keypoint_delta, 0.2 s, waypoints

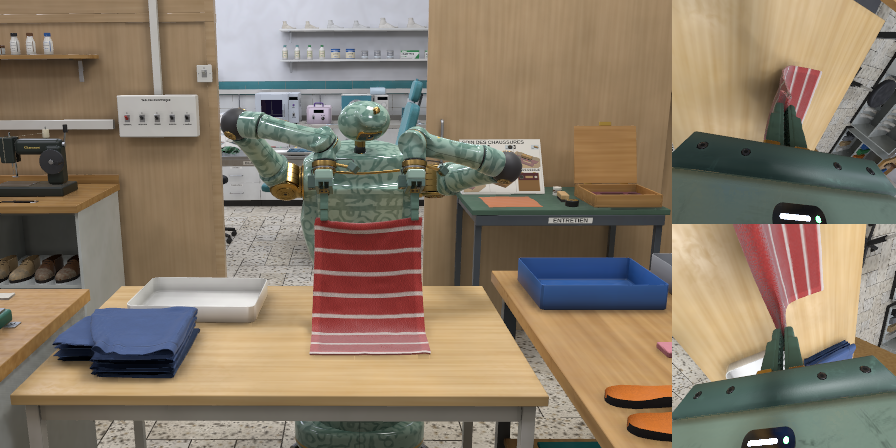R -35 404 1832, -1 93 -37, -2 -37 -93, 4. L 213 404 1831, -2 93 -36, -1 -36 -93, 4. Base. Camera 1490, 0 23 97, 100 1 0

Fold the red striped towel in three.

R500505516500506525500507515 L501504516500510523499503516 B500500500
